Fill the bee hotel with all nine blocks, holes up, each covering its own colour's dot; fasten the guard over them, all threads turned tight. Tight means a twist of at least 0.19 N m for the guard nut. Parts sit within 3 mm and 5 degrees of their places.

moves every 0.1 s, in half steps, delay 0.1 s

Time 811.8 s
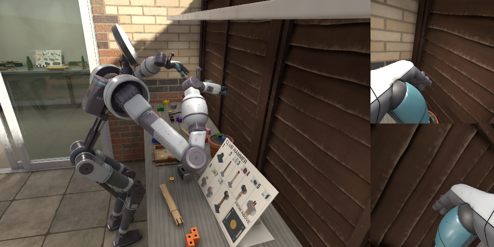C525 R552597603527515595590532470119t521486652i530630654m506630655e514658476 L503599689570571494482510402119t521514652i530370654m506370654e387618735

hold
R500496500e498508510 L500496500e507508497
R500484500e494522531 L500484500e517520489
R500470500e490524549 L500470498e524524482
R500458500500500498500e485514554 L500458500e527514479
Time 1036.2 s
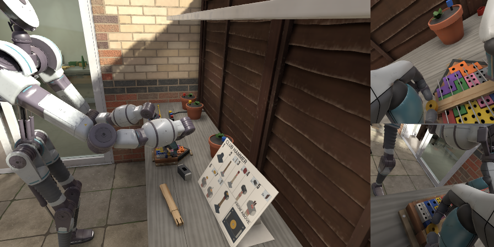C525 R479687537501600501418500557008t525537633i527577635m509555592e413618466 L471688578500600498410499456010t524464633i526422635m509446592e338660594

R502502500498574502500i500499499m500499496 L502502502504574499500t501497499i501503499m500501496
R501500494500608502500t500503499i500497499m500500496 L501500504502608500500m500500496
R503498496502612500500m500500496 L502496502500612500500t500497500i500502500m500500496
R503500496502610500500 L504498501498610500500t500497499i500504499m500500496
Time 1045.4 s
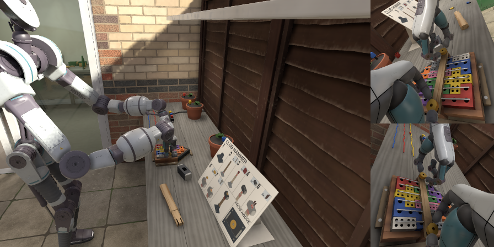C525 R479688536501600499516501599015t525533633i526583635m509555588e390638442 L472688579499600500421499562014t524466633i526417635m509446590e346646625

R501498506502396502500t499502501i500497500m500500505 L498500500501396496500t500498500i500503500m500500503
R498498508502392502500t500505500i501495500 L498500498501392496500t500495500i501505500
R499498506500388502500i501495500 L496500497502388498500i501505500
R497498505500384500500t500503500i501495500 L496498497502386498500t500499500i501505500
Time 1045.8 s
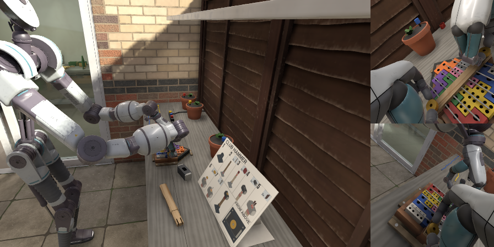C525 R479688536501600500445500583009t524537633i526578635m509555593e406626456 L471688579499600499400499492009t524463633i526422635m509446593e337657608

R497496504498402500500t500498500i500499500 L497498495504404499500t501501499i500501499
R500498502498482502500t500500499i500498498m500500497 L499502496504482499500t501499499i500501499m500500497
R504500501497562504500m500499496 L502502498504562499500i500501499m500501496
R503502496499606504500t500503499i500497499m500500496 L501500506502606498500t500497499i500503499m500500496
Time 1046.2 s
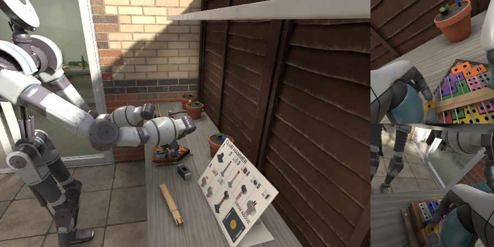C525 R479688536500600500430500572008t524537632i526577634m509555590e409622462 L471689579500600500404500474008t525463633i527423635m509446590e337659600

R503498496500612500500m500500496 L502496500500612500500m500500496
R503498495502610500500m500500497 L504498501498610502500i501504499m500500497
R503500496502604498500t501503499i501496499m500500497 L504500499496606501500m500500497
R503502496502602498500t501504499m500500497e417564449 L504500499496602501500t500497500m500500497
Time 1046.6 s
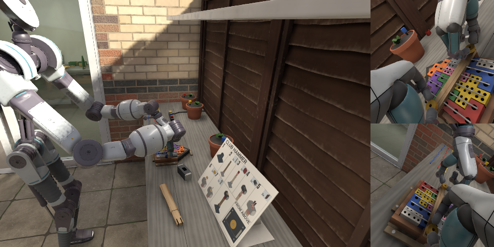C525 R479688536499600499500501600008t524537633i526576635m509555586e395635445 L471688579500600502412499548007t525462632i527423635m509446586e343648623

R501502494502600498500i501495498m500500497 L502500498496600501500t500496499i501505498m500500497
R499502496502598498500t500505499m500500497e421562488 L502500498498598502500t500495499m500499497e577446511
R499502496500598498500t501506498i501493497m500501497 L502500498497598504500m500499497
R499502496500598498500m500501497 L501500496497600504500t500495499i501507498
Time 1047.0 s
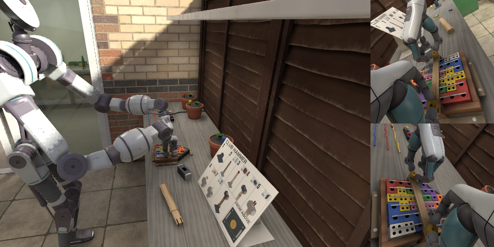C525 R479688536499600500564501577007t524538633i527577635m509555582e380647442 L472688578501600501463499593007t524462633i527423635m509445582e357637628

R499504496500602498500m500501497 L501500496497604504500m500500498
R496504497498608498500 L501500496500610502500
R496504499498614500500i501493498 L499500496500614502500
R496504499496614499500 L498500498502614502500
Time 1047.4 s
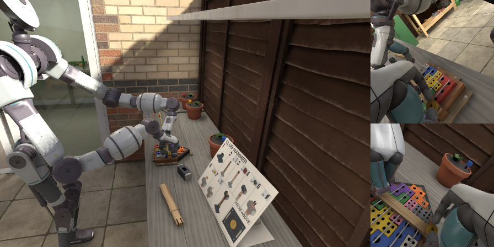C525 R479687535499600502599500513008t524538633i527576635m509556579e367658459 L472688578501600500537500593007t524462633i527423636m509445580e377623619

R496504501496580499500 L500500498501580504500m500499499
R495504503496538499500 L502500498502538502500
R498504502
L500500500
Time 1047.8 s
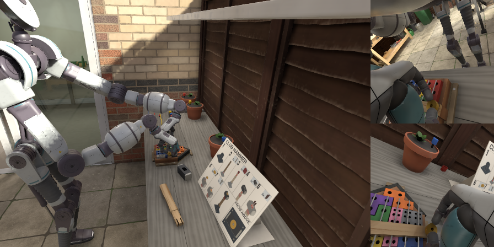C525 R479687535500600501597500476008t524538633i527576635m509556579e364660472 L471688577501600500567500574008t524462633i527423636m509444579e386616611

hold
hold
R500500500500500500500
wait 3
Lt501495498
R500504502t500503499i500497499e507496493 L502502500t500497499i500503499
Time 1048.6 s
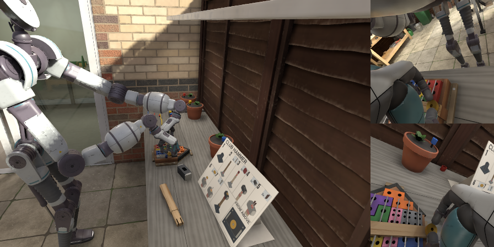C525 R479687535501600501597500476008t524538633i527576635m509556579e364660472 L471688577500600500567500574008t524462633i527423636m509444579e386616612

R499506504498492502500t500500499i500501500e513494476 L504502499500492500500t500501500i500501500e501494506
R502506502498452502500t500499500 L504502499500454500500i500499500
R502506502500410500500i500501500 L504504503500412500500
R502502500500390500500t500498500i500501500e540464371 L499506506498390500500t500502500i500498500
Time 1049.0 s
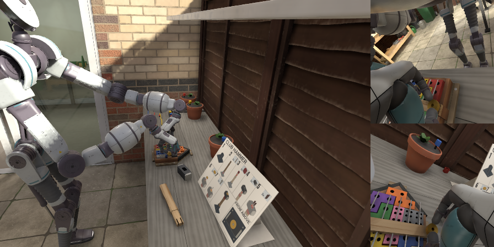C525 R479688535500600499600500497009t524537633i527577635m509556579e367658460 L472688577500600501551499586009t524462633i527423636m509444579e381620617

R504498501502388498500t500498500i500501500 L501502504498386498500t500503500i500498500
R506494501504392501500t500495500i500503499 L502500502496392497500t500505500i499495500
R504498501506398501500t500497500 L500502502496396497500t500503500
R504496501504400501500t500499500i499504500m500499506 L498502502496400497500t500501500m500501506e402572513
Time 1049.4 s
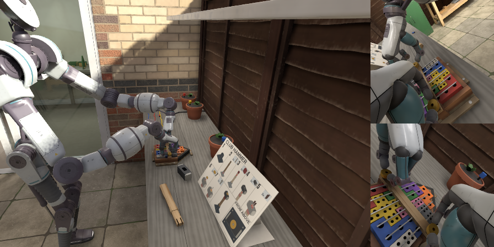C525 R479688536501600498574501567014t524533633i527580635m509556579e380646441 L472688578499600501477499597015t524466633i526419636m509444579e360634628

R502498502504402503500m500500507 L498500502499402496500m500502509e405584475
R502498502504402503500m500500507e570448516 L496502499499402496500m500502509
R501498504504400503500t500501500m500500507 L498502500501398496500m500500507e425570448
R501496504502398502500i500499500m500499507 L498500502501396496500t500499500i500502499m500500505
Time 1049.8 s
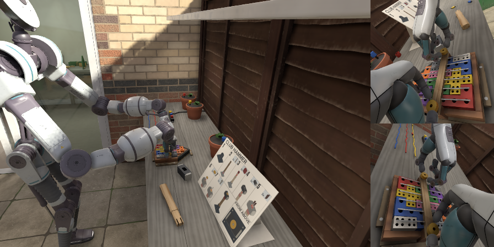C525 R479688536501600499514501599016t524533633i526583635m509555587e394635441 L472688579499600500420499560014t524467633i526417636m509446589e344648622

R501498506500394502500t500504500i500496500 L496502499501394496500t500496500i500505499
R499500506500390502500t500505500i500495500 L498500500502390498500t500495500i500505500
R496498507500386502500i501495500 L498500498502386498500i500505500
R497496505500386502500t500500501i501496500 L497500495502386498500t501502500i500500499
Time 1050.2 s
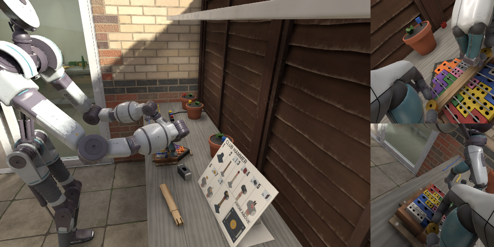C525 R479688536501600500443500582009t524537633i526579635m509554593e409623458 L471688579499600499401499489009t523464633i526422635m509446592e338659602

R499498504498448502500t500499499i500499499 L497502495504448499500t501499499i500501499m500500499
R504500503498536502500t500501499i500499499m500500497 L502502498504536499500t501499499i500501499m500500497
R503502496498596502500t500503499i500497499m500499496 L503502505504594499500t500497499i500504499m500501496
R501498496500612502500i500497500m500500496 L502498502502612498500m500500496
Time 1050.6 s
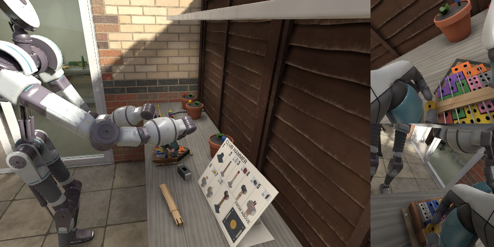C525 R479688537500600499432501573008t524537633i526577634m509554591e408624458 L471689579499600500403499476009t524464633i526423634m509446590e337659602

R503498495502610500500m500500496 L504498503498612500500t500496499m500500496
R503502495502606498500t501504499i501497499m500500497 L504500503496608501500t500496499i501504499m500500497
R503502496502604498500i501496499m500500497e413568444 L504500501496602501500m500500497
R501502496504602499500t501505498i501495498m500500497e411572468 L504500499496600501500t499497500i500503499m500499498e564442546
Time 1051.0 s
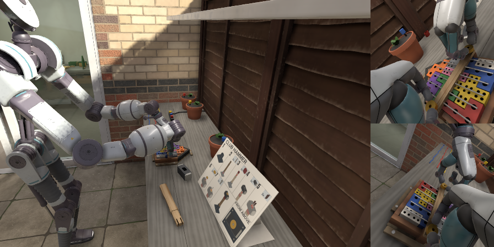C525 R479688536500600498501502600007t524538633i527576635m509554586e393636443 L471688579500600502413499550007t525463633i527424635m509446586e344647624

R501502494504600499500m500500497 L504502499497600504500i500503499
R499504496502598498500t501506498i501494498m500500497 L502502498497598504500t500496499i501504499m500499498
R499504496500598498500i501493497m500500497e425560528 L502500498498598502500
R498504498500602498500m500501497 L502502498498602502500
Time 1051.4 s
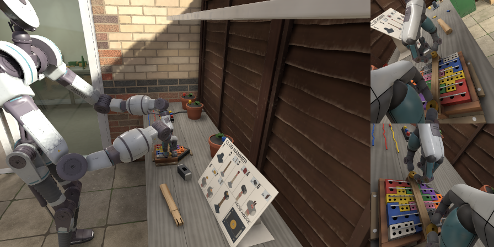C525 R479688536499600500565500576007t524538633i527577635m509554582e378648443 L472688578501600501465499594008t525462633i527424635m509445583e360636626

R496504497498608500500 L503502496499608504500
R496504497498612500500t500503499i500496499 L501502496499612504500t500498499i500503499
R496506497498616500500t500500499i500499500m500499501 L501500496501616504500t499500500i500501500
R496504499498576500500t500499500i500501500 L500500498502576502500t500501500i500499500
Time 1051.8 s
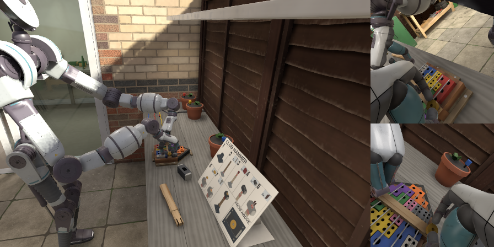C525 R479688535499600501599501511007t524538633i527577635m509555580e365659464 L472688578501600500539500592008t525462633i527423635m509445583e381621616

R500502502496490497500 L502500500502490502500t500502500e498498510
R502502498496418497500t500498501i500501500m500500501 L501504504502418502500i500499500
R502498498498390498500t500498500i500501500 L499500504500390500500t500502500i500499500
R504494501502390498500t500496500i500504500 L502498502498388498500t500504501i500497500
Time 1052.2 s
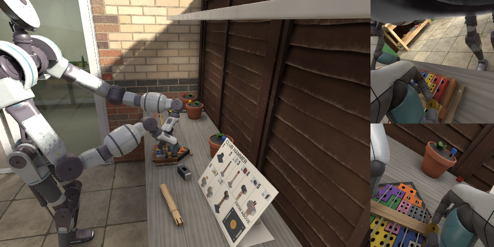C525 R479689535500600499597500524010t525536633i526579635m509554581e369656454 L472689578499600501526499597010t525464633i527422635m509445583e373626622

R504494503504394501500 L502498502496394497500t500502501i500496500
R504496501504398501500t500498500 L502500502496398497500t500501500i499497500m500500501
R504498503504402501500m500500505 L500500500498400498500i499498500m500501505e405562514
R504498503504402501500t500501500m500500507 L498502502499400496500m500500507
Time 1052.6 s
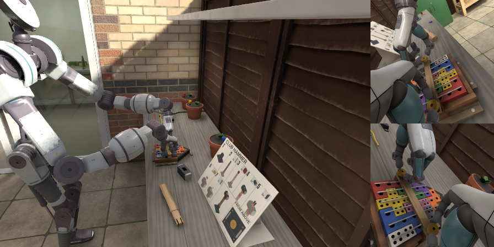C525 R479688535501600498555501583015t524533633i526582635m509554582e383644440 L472688579499600501454499589014t525466633i526418635m509445583e354639629

R501498504502402502500i499500500m500500508 L496500499499402496500m500500507e421564476
R503496505502402502500m500500506 L496500501499402496500m500500505
R501498506502400502500t500502500i500498500m500500504 L498500498501400496500t499498501i500502500m499500503
R499498506502394502500t500505500i501495500 L498500498501396496500t500495501i501505500
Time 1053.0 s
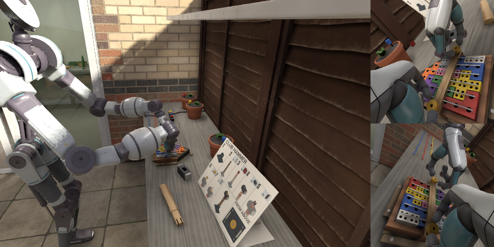C525 R479688536501600499490501600014t524534633i526582635m509554591e398633446 L471688579499600500408499539014t525466633i526417635m509446592e341651621

R499498506500390502500 L498498498502390498500t500496500m500500501
R499498506498386502500i501495500 L496500497502384498500t500502500i500505500
R497498505498398502500t500497500i499500500 L497500495502396498500t500501499i499501499
R499498504500472502500t500499499i500498499m500500499 L499502496504474499500t500498499i500501499m500500497
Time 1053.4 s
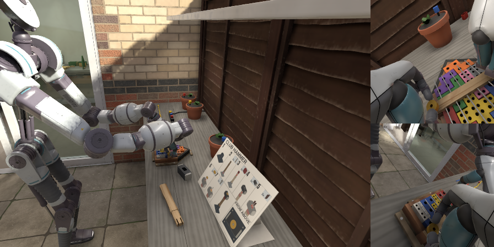C525 R479688536501600501424500565008t525537633i527577636m509554593e412619465 L471688579499600498407499464010t524465634i526423636m509446593e338660597

R502500500498558502500t500501499i500498499m500500497 L502502498504558499500m500501496
R501500494498604502500t500503499i501496499m500499496 L501500504504604499500t500496499i500503499m500500496
R503498496500612502500i500497499m500500496 L502498502500612500500t500497499m500500496
R505500497502610500500t500503500i500497499m500500496 L505498503498610500500
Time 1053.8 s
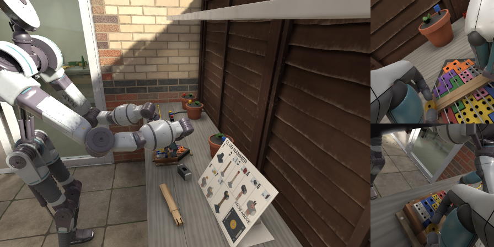C525 R479688536500600499452501588007t524537633i527576635m509554589e403629452 L471688579500600502400500501008t524462633i526423635m509446588e339654614

R505502497504608499500i500496499m500500497 L506500501496606501500t500497500i501504499m500500497
R503500495504604499500t501504499i501495499m500500497e415564446 L504500499496602501500t500496499i501504499m500500497
R501500494502600498500t501504498i501494498m500500497 L502500498496600501500t500497499i500503499
R499502496502598498500t500505498i501493497m500500497e421560488 L502502498495600503500
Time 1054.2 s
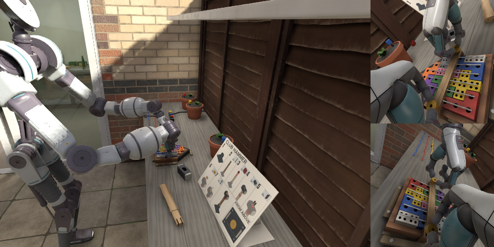C525 R479688536499600499524501597007t524538633i526577636m509554585e388641441 L472688579501600502426499568007t524463633i527424635m509446584e349642629

R499502496500598498500i501492497m500500497 L502502498497598504500
R499502496500598498500t500505498m500501497 L502500498498598502500m500500501
R497504495500602498500t501505498m500501497 L500502498500604502500
R496504497500608500500m500501498 L501502496499610504500
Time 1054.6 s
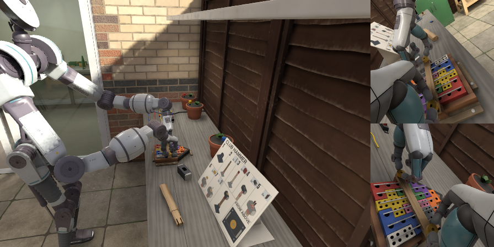C525 R479688535499600500580501560007t524538633i526577636m509555581e374652447 L472688578501600500487500599007t525462632i526423635m509446584e366630626

R496504497498614500500m500501498 L501500496501614504500
R496504499498616500500 L500500498502614502500
R494504501496586499500 L500500498502584502500
R496504501496542499500 L500498500502540502500
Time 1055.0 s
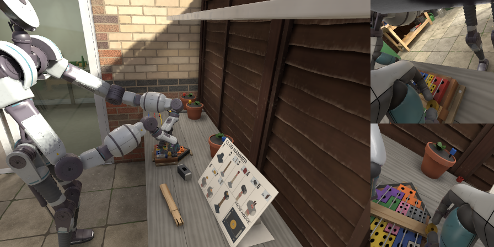C525 R479687535499600502599501486008t525538633i526576635m509556579e364660470 L472688577501600499560500580007t524462632i526423635m509446585e385616613

L500500500502510502500t500498500
hold
Ri501494497
Rt500502499i500497499 L502502500t500499500i500501500
